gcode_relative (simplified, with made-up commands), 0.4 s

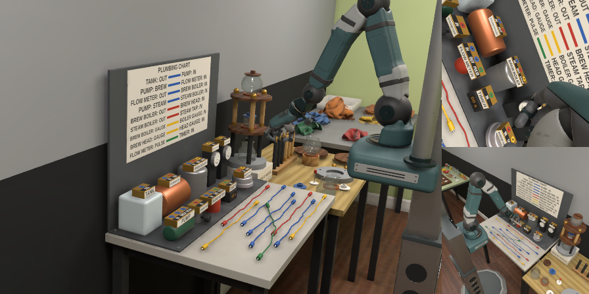R 456 -79 269, 6 -35 -94, 96 27 -3, 13, tips 17 27 106, 17 67 108, 6 43 74. Base. Camera -194 1718 777, 43 -86 -27, -89 -46 6

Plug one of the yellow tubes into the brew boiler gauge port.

G91 G1 X-27.5 Y-78.5 Z-43.8 A-3.5 B0.1 C-7.1 S13.5
